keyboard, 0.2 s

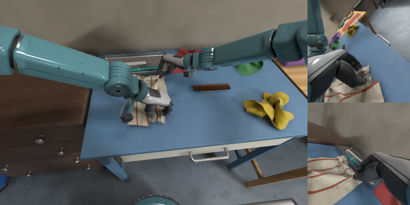R 29 450 475, -47 88 0, -58 -31 75, 0, tips 15 41 125, 23 51 126, 4 47 126. L 17 453 273, 0 100 2, -96 1 -27, 31, tips 15 -24 124, 21 -70 125, 4 -70 125. Base. Head -6 54. Camera 1260, 0 81 58, 100 0 0

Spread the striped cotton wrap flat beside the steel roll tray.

L> f7
